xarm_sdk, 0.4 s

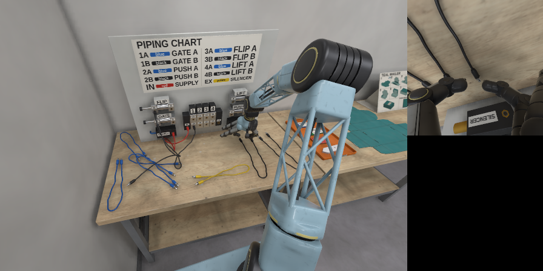R 745 -280 51, 24 -4 -97, 46 89 8, 26, tips 0 -27 158, 30 124 158, 0 23 160, -30 122 159. Base. Head -16 40. Camera 23 179 750, 74 -21 -64, -28 -96 0
arm.set_servo_cartesian([745.1, -279.6, 51.4, 175.5, 13.4, 151.6])
arm.set_gripper_position(147)
arm.move_thumb(0.0, -26.7, 157.9)
arm.move_index(30.3, 123.8, 157.8)
arm.move_middle(0.0, 23.0, 159.6)
arm.move_ring(-30.3, 122.2, 159.3)
base.move(0.0, 0.0, 0.0)
head.move(-16.1, 40.0)

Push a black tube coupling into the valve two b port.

arm.set_servo_cartesian([747.3, -280.3, 46.3, 175.2, 14.9, 151.5])
arm.set_gripper_position(153)
arm.move_thumb(0.0, -26.5, 158.3)
arm.move_index(30.3, 124.6, 156.9)
arm.move_middle(0.0, 24.3, 160.0)
arm.move_ring(-30.3, 124.7, 156.9)
base.move(0.1, 0.0, 0.0)
